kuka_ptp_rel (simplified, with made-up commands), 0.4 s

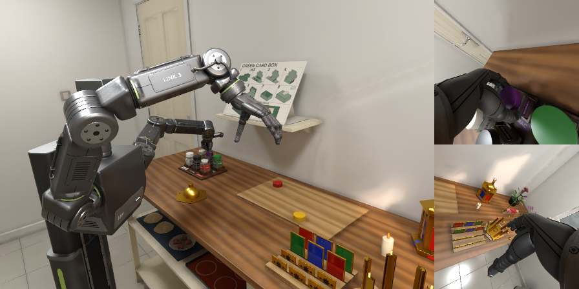R joints 151 15 -130 66 126 -73 36, 567 -108 1299, 0 0 -100, 100 0 0, 81, tips 13 -10 103, 18 89 104, 3 90 105, -11 90 102, -24 88 86. L joints 54 109 -71 74 68 -73 85, 215 789 954, -1 -1 -100, 35 -94 1, 53, tips 13 -6 105, 20 -72 106, 5 -72 106, -8 -34 55, -18 -33 50. Torso joints 671. Base. Camera 619 -786 1491, -21 93 -29, 98 20 -5

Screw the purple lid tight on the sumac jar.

R: PTP_REL {A1 0.10, A2 0.09, A3 -0.01, A4 0.15, A5 -0.01, A6 0.02, A7 0.05}
L: PTP_REL {A1 1.59, A2 3.67, A3 -3.31, A4 3.16, A5 2.36, A6 8.95, A7 -10.29}
L: GRIP(26.7)
L: SET_thumb({thumb_x -0.5, thumb_y -9.5, thumb_z 0.1})
L: SET_index({index_x -0.2, index_y 14.9, index_z 0.0})
L: SET_middle({middle_x 0.0, middle_y 11.3, middle_z 0.1})
